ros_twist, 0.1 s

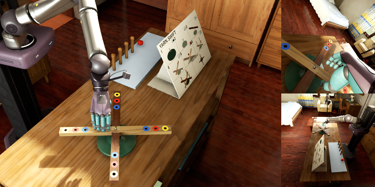R 601 -262 123, -1 -2 -100, 38 -93 2, 53, tips 15 13 124, 21 80 125, 4 81 126, -13 81 121, -27 83 110. Camera 929 -912 979, -20 69 -69, 96 29 2

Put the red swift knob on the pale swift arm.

twist: {linear: {x: -0.025, y: 0.197, z: 0.114}, angular: {x: 0.03, y: 0.02, z: 0.71}}
gripper: {position: 0.053}
thumb: {thumb_x: 0.000, thumb_y: 0.000, thumb_z: 0.000}
index: {index_x: 0.000, index_y: 0.000, index_z: 0.000}
middle: {middle_x: 0.000, middle_y: 0.000, middle_z: 0.000}
ring: {ring_x: 0.000, ring_y: 0.000, ring_z: 0.000}
little: {little_x: 0.000, little_y: 0.000, little_z: 0.000}
